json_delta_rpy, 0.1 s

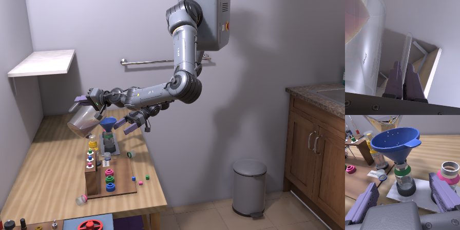R 400 156 106, 51 81 -31, 85 -53 0, 94. L 492 351 301, 99 -6 -15, 16 52 84, 9. Base. Camera -384 1643 717, 31 -90 -31, -95 -31 -3

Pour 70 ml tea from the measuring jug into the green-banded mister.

{"left": {"position": {"x": -0.2, "y": -0.5, "z": 0.8}, "rotation": {"roll": 0.3, "pitch": 0.1, "yaw": 0.0}, "grip": 0.00}}
